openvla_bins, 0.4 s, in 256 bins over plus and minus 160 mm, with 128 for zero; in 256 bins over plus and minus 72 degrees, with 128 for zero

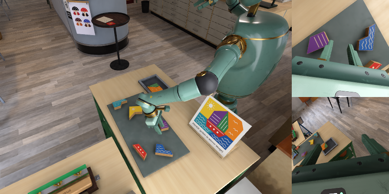R 356 -627 1170, -86 40 31, 0 -61 79, 110. L 81 173 926, 40 73 55, -33 67 -66, 39. Base. Camera 849, -1 -72 -70

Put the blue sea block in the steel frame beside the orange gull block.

128 128 128 128 128 128 255 141 184 81 125 124 112 91 128 128 128
